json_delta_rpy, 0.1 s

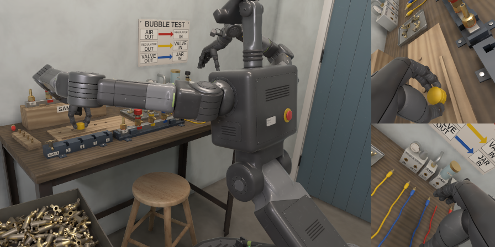R 453 -222 234, 0 0 -100, 100 0 0, 96, tips 15 -12 123, 21 106 124, 4 106 125, -13 107 122, -28 104 102. L 559 378 43, -1 0 -100, -15 99 0, 23, tips 14 -27 125, 25 -65 126, 6 -66 125, -10 -41 57, -22 -40 52. Base. Camera -509 857 479, 67 -66 -35, -69 -73 6

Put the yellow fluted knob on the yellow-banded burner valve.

{"left": {"position": {"x": -5.8, "y": -10.7, "z": 14.4}, "rotation": {"roll": 0.0, "pitch": 0.0, "yaw": 1.0}, "grip": 0.09, "little": {"little_x": -0.4, "little_y": -0.9, "little_z": -0.8}}}
